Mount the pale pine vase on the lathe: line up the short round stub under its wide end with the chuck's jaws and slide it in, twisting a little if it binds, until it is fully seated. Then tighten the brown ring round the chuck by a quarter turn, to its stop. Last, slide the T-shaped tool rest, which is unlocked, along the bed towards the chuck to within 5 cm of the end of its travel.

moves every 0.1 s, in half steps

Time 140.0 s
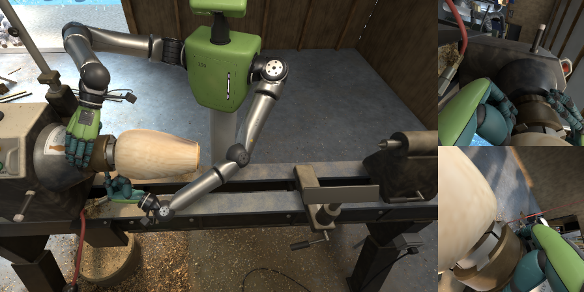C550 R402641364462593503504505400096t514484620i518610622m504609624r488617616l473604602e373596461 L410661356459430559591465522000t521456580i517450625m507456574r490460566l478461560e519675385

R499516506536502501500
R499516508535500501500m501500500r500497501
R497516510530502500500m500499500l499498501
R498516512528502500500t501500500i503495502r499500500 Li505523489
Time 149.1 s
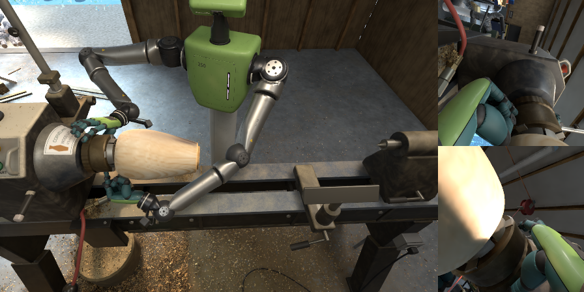C550 R401647369465535413501407462096t501481615i524621613m504630608r487631604l469625583e362631485 L410661355459430558591465522000t521456580i517451625m507456574r490460566l478461560e519675385

Rt515479488
Rt513480487 Li505524487
Rt504494495
Rt499500500
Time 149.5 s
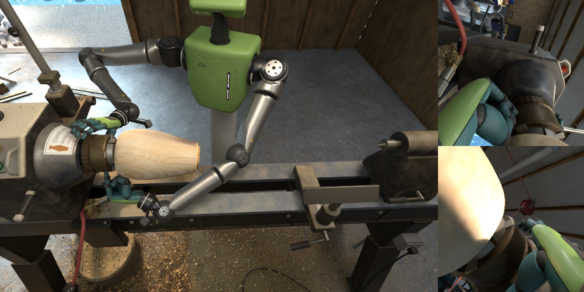C550 R401647369465535413501407462096t516463605i521629607m504630608r487631604l469625583e362631484 L410661355459430558591465522000t521456580i517451625m507456574r490460566l478461560e519675385

Rt498501501
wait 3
Rt500502502i500498502m500498502r500498502l501498502
Rt500505505i500495504m500495504r500495505l501496505 Li505525487
Ri500495505m500495505
Rt500504504i500495504m500495504r500495504
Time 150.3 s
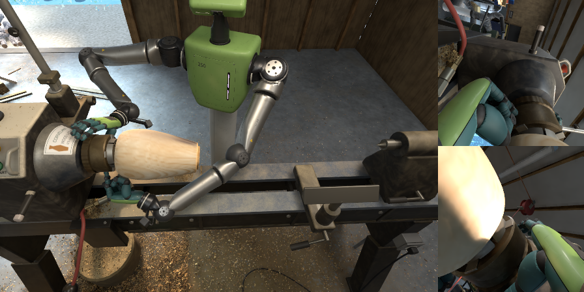C550 R401647369465535413501407462096t515467609i521626610m504627611r487628608l470622586e362631484 L410661355459430558591465522000t521456580i517451625m507456574r490460566l478461560e519675385

Ri500495504m500495504r500494504l501498503 Li505524487
Rt500503502i500494504m500495504r500494504l501497503
Rt500503502i500495504m500495504r500495504l501496504
Rt500503502i500495504m500495504r500496503l501494505
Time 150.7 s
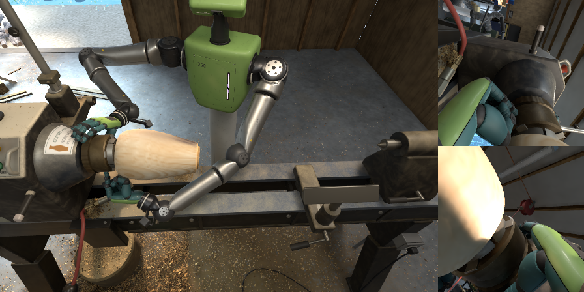C550 R401647369465535413501407462096t515471613i521619616m504620617r488620613l472617593e362631484 L410661355459430558591465522000t521456580i517451625m507456574r490460566l478461560e519675385

Rt500503502i500495504m500495504r500496503l500494505
Rt500503502i500494504m500495504l500495504
R503496508t500504503i500496502m500499500r500500499l499493505
Rt500505503i501498501r500501499l499492505
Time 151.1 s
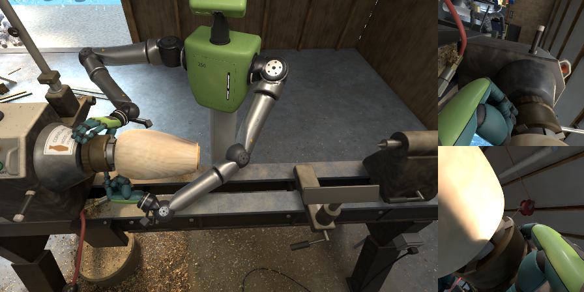C550 R401646369465535413501407463096t515476616i521614620m504616621r488617615l473607600e362631484 L410661355459430558591465522000t521456580i517451625m507456574r490460566l478461560e519675385

Rt500505503i501499500 Li505525487
Rt500505502l500499500
Rt500504502
Rt500504502 Li505524487
Rt500506502i500495502m500498501r500499500l499503498
hold
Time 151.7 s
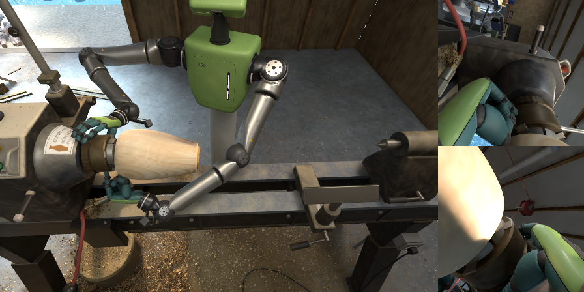C550 R401646369465535413501407463096t515481620i521614620m504616619r487619614l473604602e362631484 L410661355459430558591465522000t521456580i517451625m507456574r490460566l478461560e519675385

Ri500494503m500498501l499501499
Rr500501500l499500500
Li505525487
Rt500506502
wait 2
Rt501508502i499493502m500498500r500499501 Li505524487
Rt501509503i499492503m500497501l499500500
Rt501510503i500491503r500498501
Rt501511504m500497501r500497501
Rt501513504
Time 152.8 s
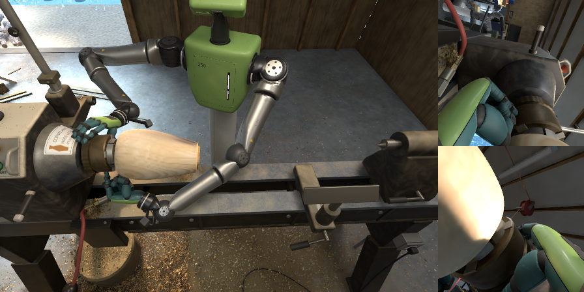C550 R401646369465535413501407463096t515483620i521613620m504614620r488616616l472604602e362631484 L410661355459430558591465522000t521456580i517451625m507456574r490460566l478461560e519675385

Rt501514504i500490504m500497501
Li505525487
R501500504t501516504i500489504m500496501l499499501
Rt501517504i500487504m500495501
R500500502t501518504
R500502500t501520504i500487504m500495501r500498501l499498501 Li505524487
hold
R500502500t501522505i500486505m500494502l500497502
